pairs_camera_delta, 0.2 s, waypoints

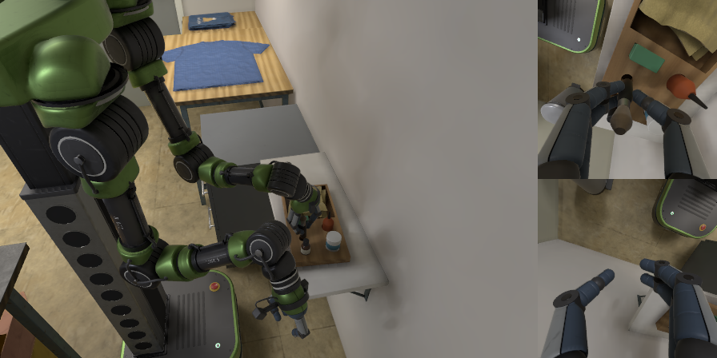R 46 333 799, 2 75 67, -58 -54 62, 35, tips 0 -27 145, 12 25 147, -12 25 147. L 107 146 1058, 3 74 67, 89 -32 32, 10, tips 0 14 145, 12 -12 146, -12 -14 147. Base. Camera 904, -2 -74 -67

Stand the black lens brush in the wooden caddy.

R: position x=+0 y=+0 z=+0 grip=+1 thumb thumb_x=+0 thumb_y=+0 thumb_z=+0 index index_x=+0 index_y=+0 index_z=+0 middle middle_x=+0 middle_y=+0 middle_z=+0 | L: position x=+0 y=+1 z=+2 rotation rx=+0.1 ry=-0.1 rz=+0.1 grip=-10 thumb thumb_x=+0 thumb_y=-13 thumb_z=-5 index index_x=+0 index_y=+10 index_z=-4 middle middle_x=+0 middle_y=+13 middle_z=-5 | base forward=+0 left=+0 turn_left=+0.0
